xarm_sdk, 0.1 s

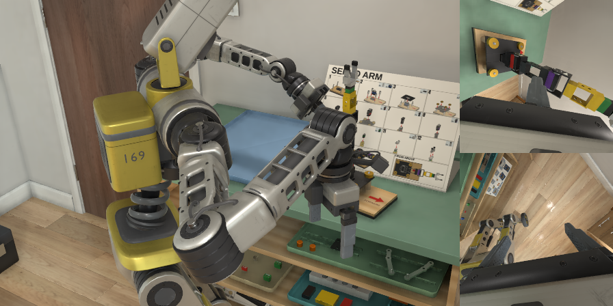R 219 -409 249, 0 0 -100, 0 -100 0, 110. L 488 77 206, 39 -72 -57, 27 -50 82, 0. Base. Camera -205 -1179 876, 27 84 -46, 94 -33 -6
right.set_servo_cartesian([219.2, -408.6, 249.2, 180.0, 0.0, 0.0])
right.set_gripper_position(850)
left.set_servo_cartesian([488.1, 76.6, 205.7, 124.8, 0.0, 28.5])
left.set_gripper_position(0)
base.move(0.0, 0.0, 0.0)

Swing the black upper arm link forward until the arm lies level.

left.set_servo_cartesian([495.9, 62.9, 201.0, 126.3, 0.1, 28.5])
base.move(0.0, -0.1, 0.0)
